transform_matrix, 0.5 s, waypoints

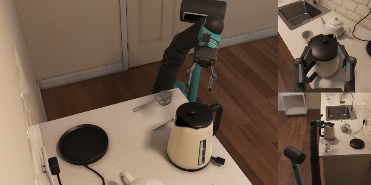R 547 299 1180, 90 10 -43, 11 -99 0, 58. Camera 1349 449 1824, -69 -31 -65, -40 91 -1
matrix: 0.426 0.111 0.898 0.547 0.051 -0.994 0.099 0.299 0.904 0.004 -0.429 1.180; gripper: 0.058

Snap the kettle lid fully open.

matrix: 0.421 0.111 0.900 0.618 0.048 -0.994 0.100 0.305 0.906 0.001 -0.424 1.137; gripper: 0.046
